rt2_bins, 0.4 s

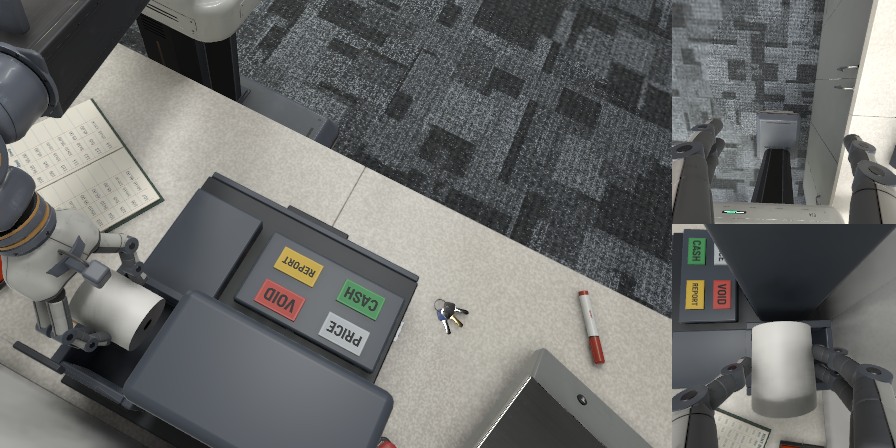R 344 -808 267, 37 -8 -93, 0 -100 9, 61, tips 0 -41 145, 12 36 146, -12 38 147. L 558 -40 329, 0 0 -100, 0 -100 0, 126, tips 0 75 145, 12 -74 147, -12 -74 147. Camera 572 -843 842, -7 41 -91, 89 44 13

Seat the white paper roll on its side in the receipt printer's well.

0 132 122 96 136 125 129 161 128 128 128 128 128 128 128 128 128 128 128 128 128 128 128 0 128 128 128 128 128 128 128 128 128
